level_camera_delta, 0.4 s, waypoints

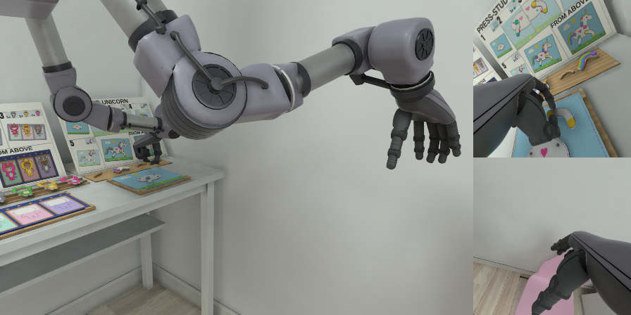R 329 148 588, 0 100 0, 83 0 56, 96, tips 15 -12 123, 26 105 124, 5 106 125, -16 106 122, -40 102 103. L -321 341 1173, 0 100 0, 89 0 -45, 4, tips 15 -31 109, 22 -56 110, 5 -45 62, -12 -43 55, -28 -40 51. Base. Camera 1143, 1 25 97, 100 -2 0

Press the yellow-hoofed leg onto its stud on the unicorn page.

R500500500t500500500 L539505453500532500496t502491497i499508495m500500500r500500500l500500500 B500500500
